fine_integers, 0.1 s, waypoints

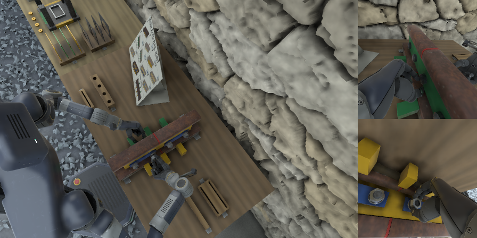R 414 -117 82, -3 100 -1, -28 -2 -96, 20, tips 14 28 124, 24 62 125, 6 64 126, -10 43 56, -22 41 51. L 397 3 89, 1 -70 -71, -100 -1 0, 9, tips 15 -30 124, 15 -64 125, 6 -43 74, -10 -40 66, -21 -39 60. Base. Camera 276 -395 1286, 27 30 -91, 83 -55 7
41419,-11722,8181,-15737,2063,2473,2023,1414,2821,12389,2360,6246,12498,567,6441,12559,-1005,4306,5572,-2182,4149,5113,39676,274,8892,17737,-17571,7331,913,1517,-2962,12434,1505,-6411,12526,641,-4339,7440,-994,-4024,6645,-2127,-3918,5995,0,0,0

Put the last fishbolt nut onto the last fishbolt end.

41434,-11501,8212,-15752,2015,2430,2977,1404,2273,12397,2369,6754,12492,568,7015,12576,-1018,4335,5546,-2115,4066,5149,39564,82,8863,17612,-17604,7243,921,1534,-2977,12484,1523,-6418,12552,628,-4417,7393,-997,-4025,6650,-2092,-3845,5941,9,11,-1
